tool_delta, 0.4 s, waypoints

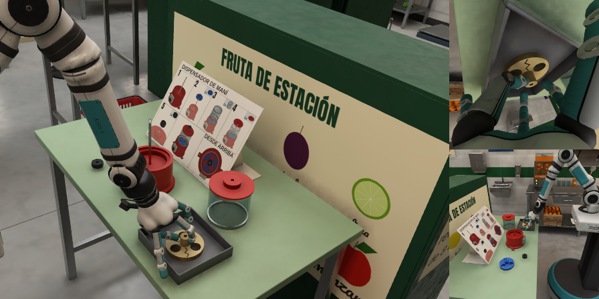R -52 802 823, 44 89 10, 88 -45 17, 46, tips 0 3 139, 112 -36 129, 27 36 147, -27 36 147, -112 -36 130. Camera 843, 5 54 84, 100 -9 0

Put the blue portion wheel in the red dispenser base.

R523508437502511492500t500500500i500500500m500500500r500499500l500500500
